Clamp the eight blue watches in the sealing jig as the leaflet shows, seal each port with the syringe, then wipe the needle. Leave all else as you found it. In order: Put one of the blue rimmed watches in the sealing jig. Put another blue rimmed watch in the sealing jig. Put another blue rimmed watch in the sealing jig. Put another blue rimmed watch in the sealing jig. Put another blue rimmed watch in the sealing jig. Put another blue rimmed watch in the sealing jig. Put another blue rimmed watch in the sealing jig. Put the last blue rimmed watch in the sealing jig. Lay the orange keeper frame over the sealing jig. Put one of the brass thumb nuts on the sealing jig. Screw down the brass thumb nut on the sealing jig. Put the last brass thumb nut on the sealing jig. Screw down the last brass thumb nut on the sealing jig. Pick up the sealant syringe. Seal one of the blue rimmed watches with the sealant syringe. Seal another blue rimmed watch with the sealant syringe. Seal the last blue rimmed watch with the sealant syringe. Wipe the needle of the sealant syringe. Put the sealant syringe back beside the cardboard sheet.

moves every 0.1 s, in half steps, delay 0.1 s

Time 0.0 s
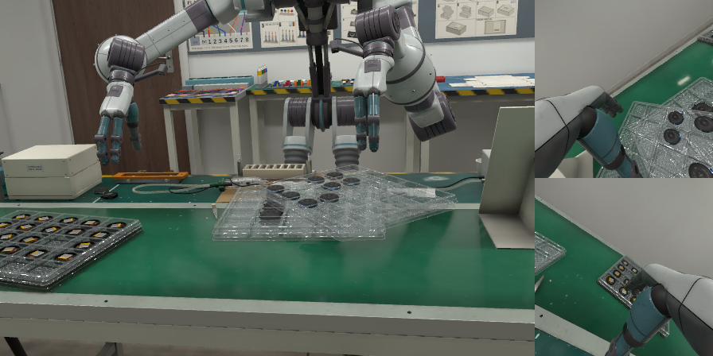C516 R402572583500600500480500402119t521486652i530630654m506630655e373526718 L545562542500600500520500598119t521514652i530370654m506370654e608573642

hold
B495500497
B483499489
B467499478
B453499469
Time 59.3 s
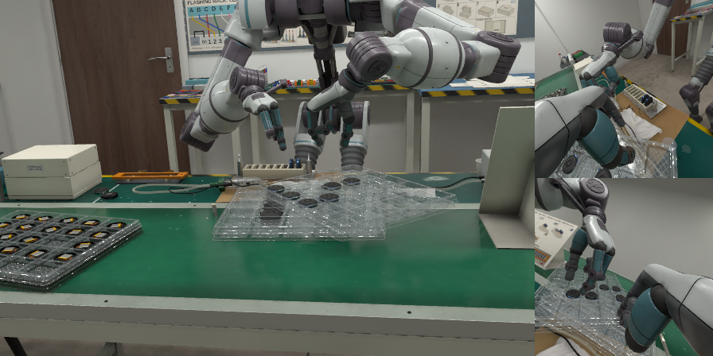C516 R501578596525589462497461408000t530554600i526559653m508554593e431592728 L532575590508597523593501462027t521474653i522409655m509446593e643531625

R613512446502570500500e617498374 L556524407521422502500
R625520443502572500500e617474355 L563528401521416502500
R623526444502568500500e617456353 L564530405521418502500
R595534458500554502500e607464394 L552536424517434503500
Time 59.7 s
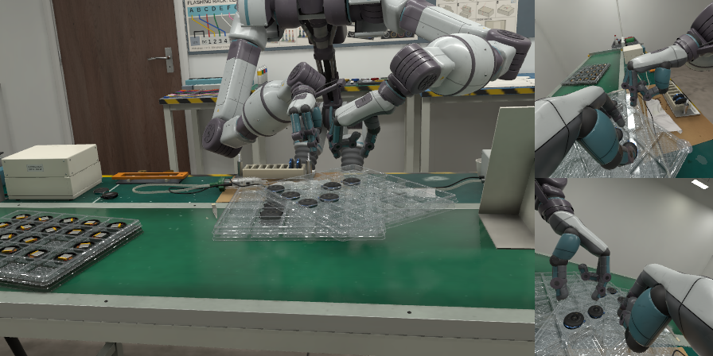C516 R522580585507589456454464419000t530554600i526559653m508554593e455592704 L543579572492592538599502515027t521475653i522409655m509446593e653530631

R564540472500536502500e591486446 L534542448511452502500
R530534488500518500500e554500483 L515538474504474499500
R509520496500506500500 L504526491500490500500
R500510500 L498516500498498500500
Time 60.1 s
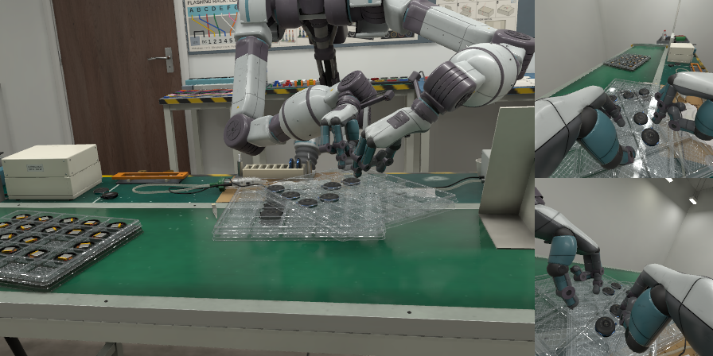C516 R536587579495589456433464435000t530554600i526559653m508554593e472588690 L550587560477588542587499549027t521475653i522409655m509446593e658531635

hold
hold
R500500500
R498502498
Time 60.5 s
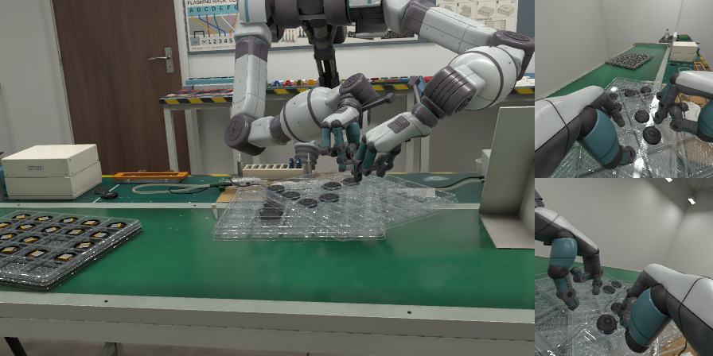C516 R536589579494589456433464435000t530554600i526559653m508554593e473588690 L550589560477588541586500550027t521475653i522409655m509446593e658532636

R497512496 L498506500
R499520494 L498512500
R499522496 L500516500
R499518496 L500516500
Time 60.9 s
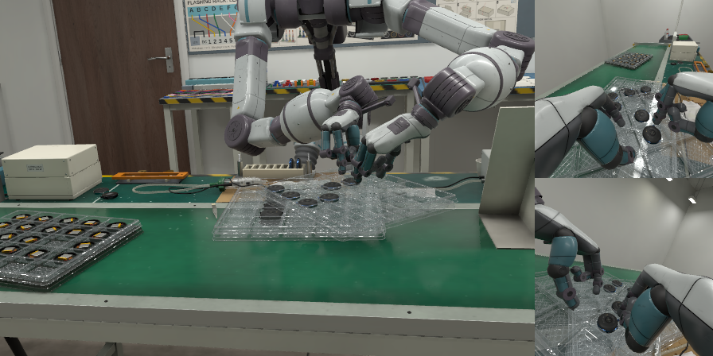C516 R536591578494589456433464435000t530554600i526559653m508554593e473588691 L550590560477588541587500550027t521475653i522409655m509446593e657533636

R502514500 L500514500
R506508499 L500510500
R510502498
R510500498 Lt499500500
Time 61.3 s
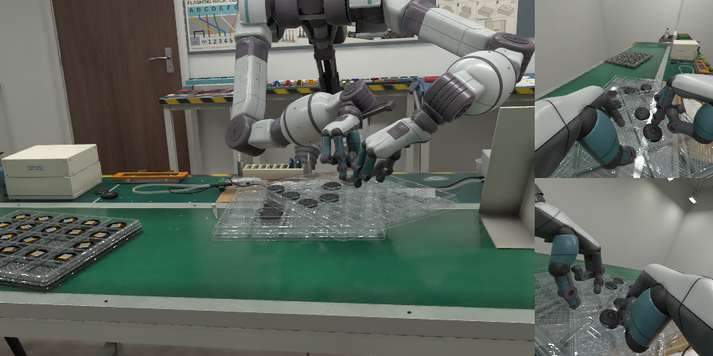C516 R536594578494589456433464435000t530554600i526559653m508554593e473589692 L550592560477588541587500550027t522475653i522409655m509446593e657534636

hold
hold
R496502499 Li499501500
R494502499
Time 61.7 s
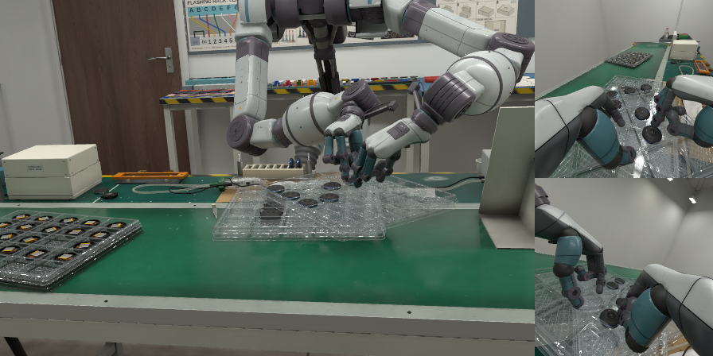C516 R537593578494589456433464435000t530554600i526559653m508554593e474589692 L550592560477588541587500550027t522475653i522409655m509446593e657534636

R494504499
R498506498 Lt498500500
R498506500
R498502502i499502501
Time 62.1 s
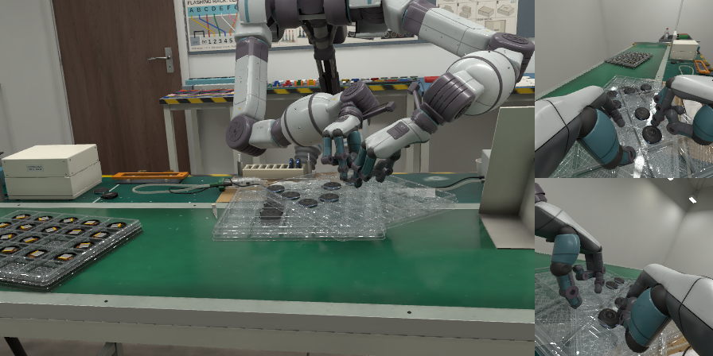C516 R536594578494589456433464435000t530554600i526559653m508554593e473589692 L550592560477588541587500550027t522475653i522409655m509446593e657534636

R499502504e496498499 L500508500
R501502504e496496499
R500498502i499500500e498498498
R500494500i500499500e501498496
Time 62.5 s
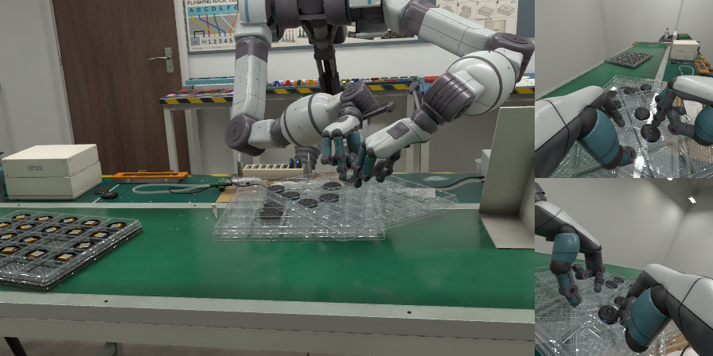C516 R536594578494589455433463435000t530554600i526560654m508554593e473589692 L550592560477588541587500550027t522475653i522410655m509446593e657534636

R500488500
R500484498 Lt498499501
R500488498
R500496498
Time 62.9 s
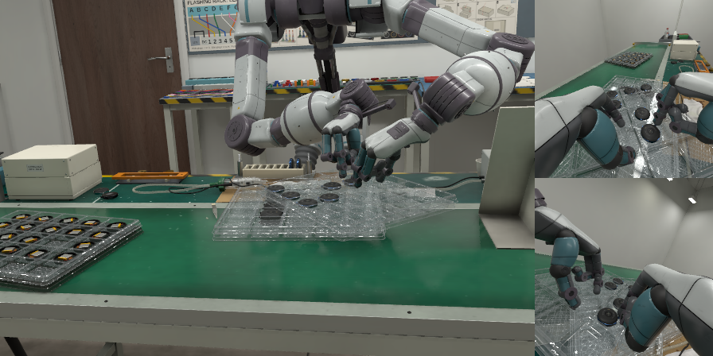C516 R536592579495589456433464435000t530554600i526560654m508554593e473589692 L550592560477588541587500550027t522475653i522410655m509446593e657534636

hold
L500508502
Lt497500499
Li499500500
R500504498
R498508498
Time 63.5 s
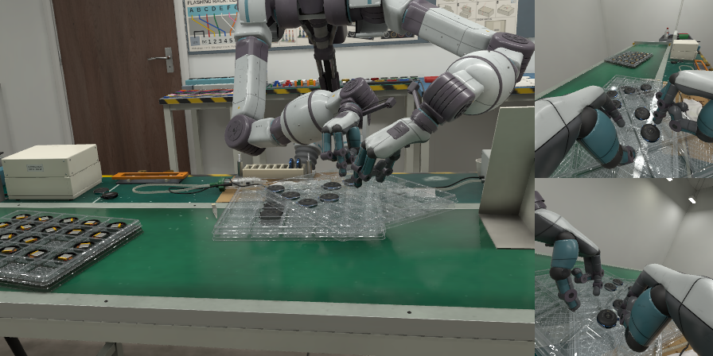C516 R536591579494589456433464435000t530555600i526560654m508554593e473588691 L550592560477588541587500550027t521474653i522410655m509446593e657533636

R498512498
R500512500
R500510500 Lt498500500
R500508500
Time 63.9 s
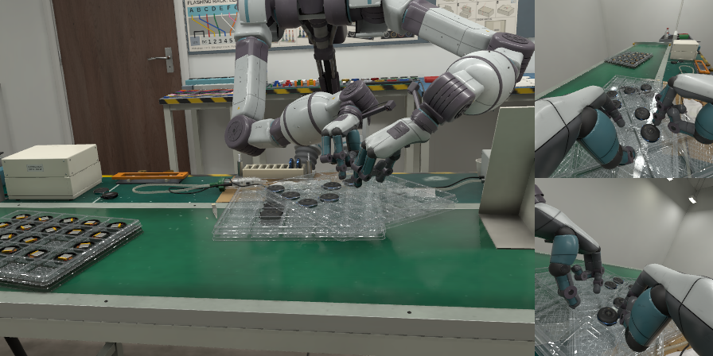C516 R536593579494589456433464435000t530555600i526560654m508554593e473589692 L550592560477588541586500550027t521475653i522410655m509446593e657533636

R498506500
R498506500i500499500
R498506500
hold
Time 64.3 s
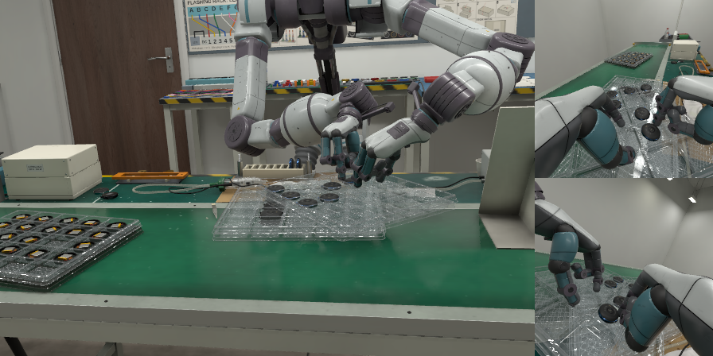C516 R536594579494589456433464435000t530555600i526560654m508554593e472589693 L550592560477588541586500550027t521474653i522410655m509446593e657533636

Ri500499500
R500502498
hold
hold
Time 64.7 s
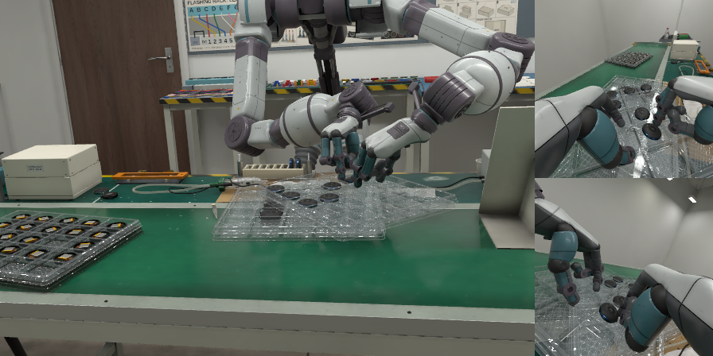C516 R535595579494589456433464435000t530554600i526560654m508554593e472589693 L550592560477588541586500550027t521474653i522410655m509446593e657533636

Lt498501500
Ri500499500 Li499499501
R500504500
R498504500
hold
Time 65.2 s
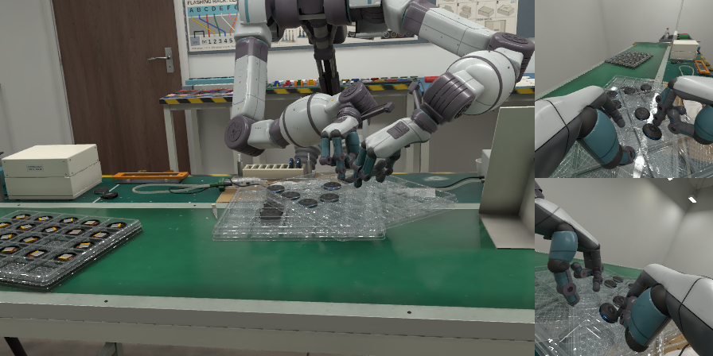C516 R535595579494589456433464435000t530554600i526560654m508554593e472590693 L550592560476588541586500550027t521475653i522410655m509446593e657533636

Li499499500
hold
Li499499499
hold
Li499498499
R502502498500502500500
R506502499500506500500
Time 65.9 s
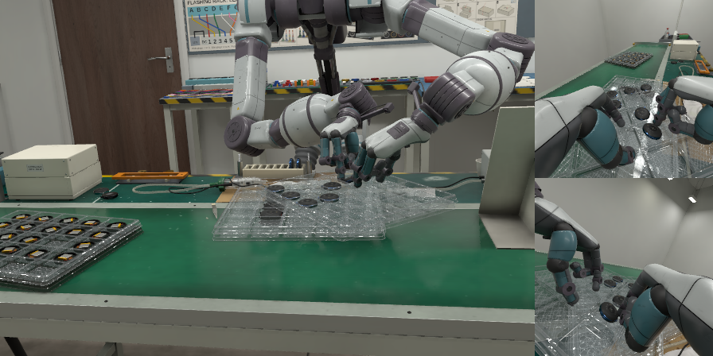C516 R535595579494589456433464435000t530554600i526560654m508554593e472590693 L550592560477588541587500550027t521475653i522409654m509446593e657534636

R511504502502510500500e518494488
R513504503502514500500e519490482 Lt500497500i500502500m500500499
R515504503500516500500e521484473 Lt501493499i501506499m500500497
R519504502500518502500e521478465 Lt501490498i501510499m500501496
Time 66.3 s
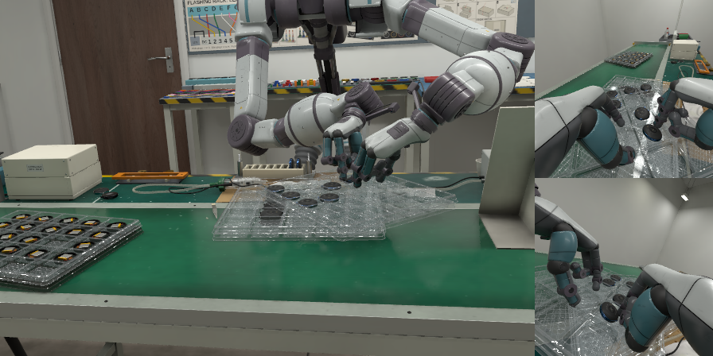C516 R537595580491590456428464441000t530554600i526560654m508554593e475589691 L550592560477588541587499550027t522474653i522409654m509446593e657533636

R518504500502520502500e522474461 Lm500500496
R517504494502518500500i500498499e525476464 Lt500494499i501506499m500500496
R514502491502516500500e526480470 Lt499495500i500504500m500500496
R514502489502514500500i500498499e525480472 Lt499497500i500502500m500500496
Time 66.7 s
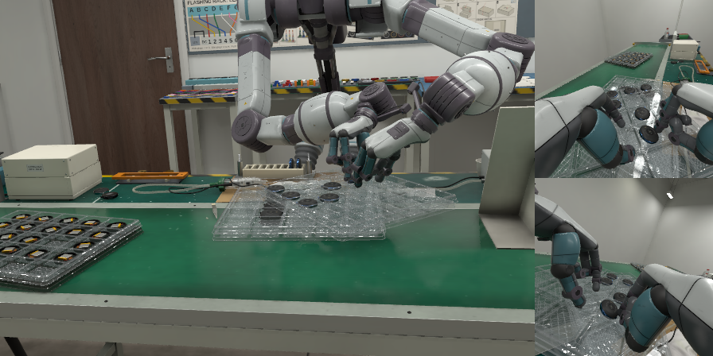C516 R540595579485589458420464452000t530554600i526560654m508554593e481583683 L550592560477588541587500550024t522472653i522411654m509446587e657534636

R514502487500510500500i500499500e519478474 Lt499498500i500501500m500500496
R511504483500506500500e511478473 Lt499499500m500500499
R509504484e505480476 Lt499500500i500499500m500500501
R507504484502502500500e501482477 Lm500500503
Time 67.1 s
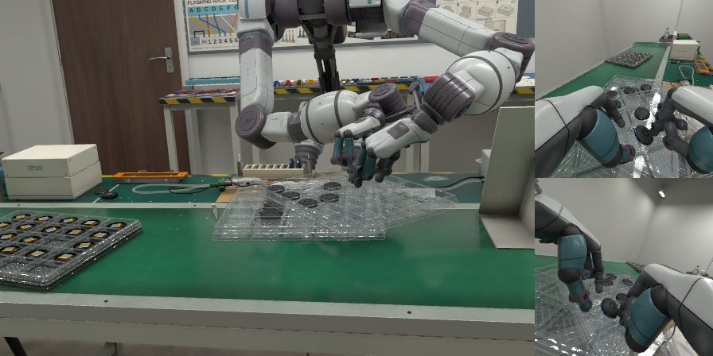C516 R542595577483589458418464456000t530554600i526559653m508554593e483580679 L550592560477588541587500550024t522472653i522411654m509446584e657533636

R505504487e498482480 Lt499501500m500500504
R504504489e494484481 Lm500500504
R505502493e495488487
R501502496 Li500499500m500500502
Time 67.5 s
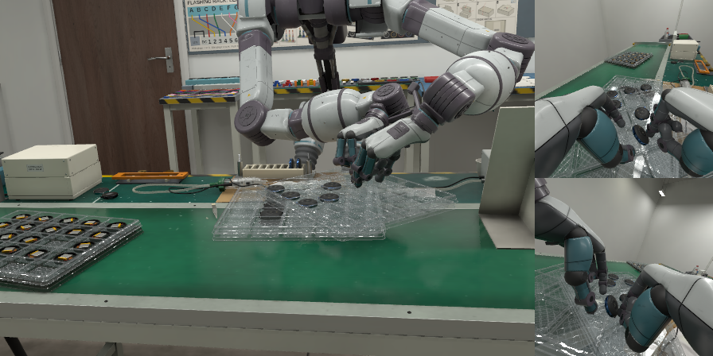C516 R543595575482589459418464456000t530554600i526559654m508554593e483576675 L550592560477588541587500550024t522472653i522410654m509446588e657533636

Lt499501500m500500502
hold
hold
hold
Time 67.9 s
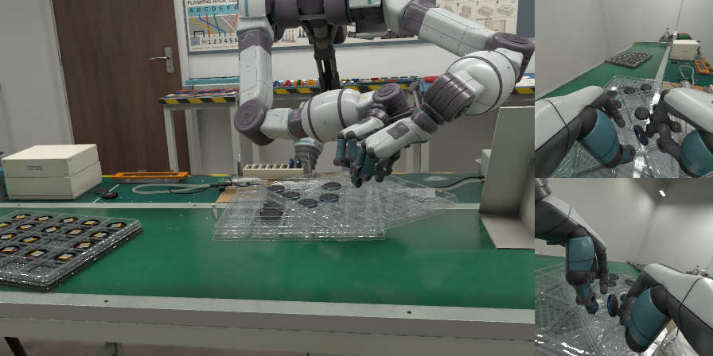C516 R543595575482590459418464456000t530554600i526559654m508554593e483576674 L550592560477588541587500550024t522472653i522410654m509446590e657534636

Lm500500501
R502502500 Li499498500
Re494492491
R504500501e491486486
R505500503e491484486
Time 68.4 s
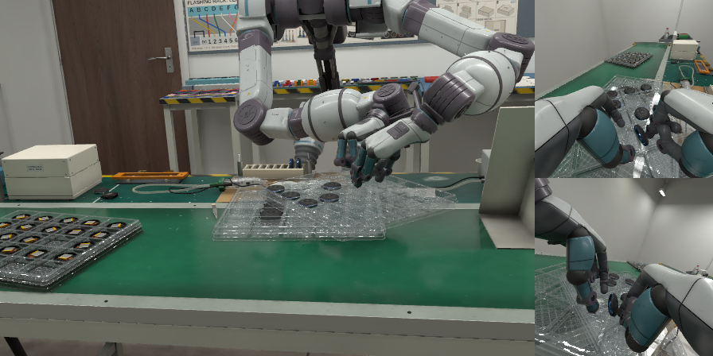C516 R544595575482589459418464456000t530554600i526559654m508554593e482575673 L550592560477588541587500550024t522472653i522410654m509446591e657534636

R509502504e493486487 Li500500501
R507500503e493486487 Lt499500500m500500499
Re493486487
R502500500i500501500e491486488
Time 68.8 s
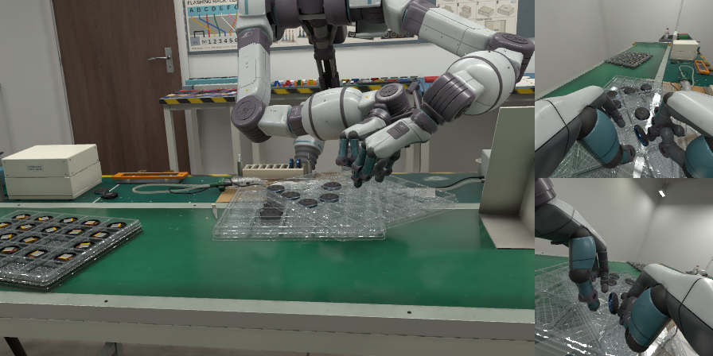C516 R545595576482589459418464456000t530554600i526559654m508554593e481572670 L550592560476588541587500550024t522472653i522410655m509446591e657534636

Re494488489
hold
hold
hold
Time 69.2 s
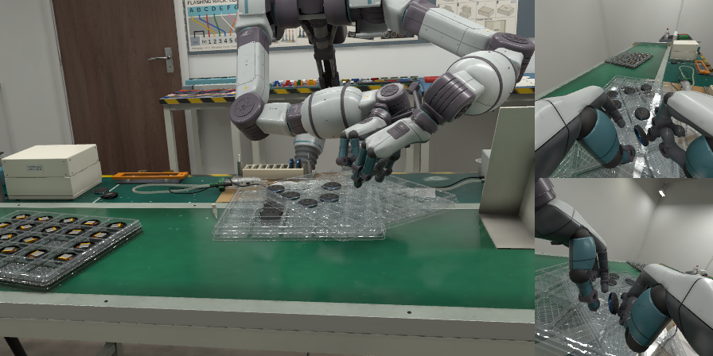C516 R545595576482590459418464456000t530554600i526559653m508554593e479570668 L550592560476588540586500550024t522472653i522410655m509446590e657534636

Lt499501500m500500501
Ri500502500
R502502500e497494495
R504502501e496488491
R507500503i499502501e495486487 Lt499501500
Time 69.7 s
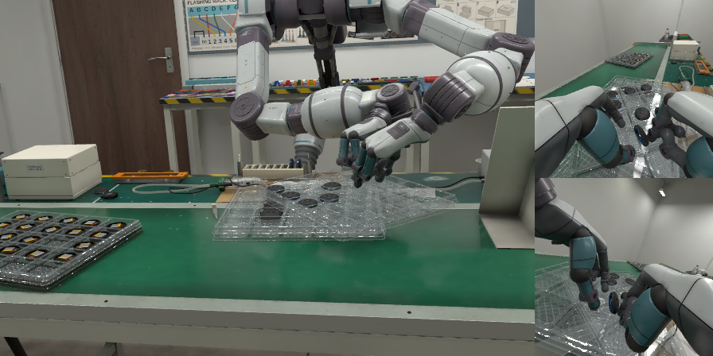C516 R545595576483590459418464456000t530554600i526560654m508554593e479569668 L550592560476588540586500550024t522473653i522410655m509446591e657534636

R507500503e495486487
R504500501i499501500e495486487
R502500500i500499500e494484489
hold
